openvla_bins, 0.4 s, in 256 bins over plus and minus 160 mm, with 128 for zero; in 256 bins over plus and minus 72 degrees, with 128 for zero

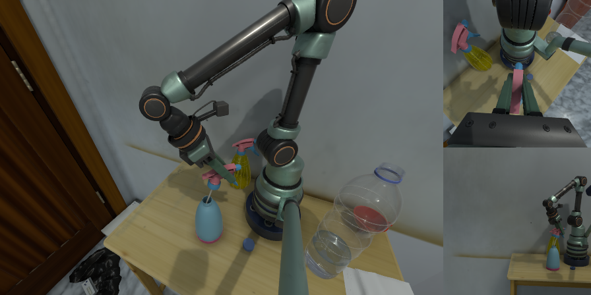R 18 66 411, 54 60 60, 24 57 -79, 17. Camera 524, 0 -82 -57

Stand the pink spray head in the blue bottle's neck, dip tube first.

122 145 138 128 128 128 0
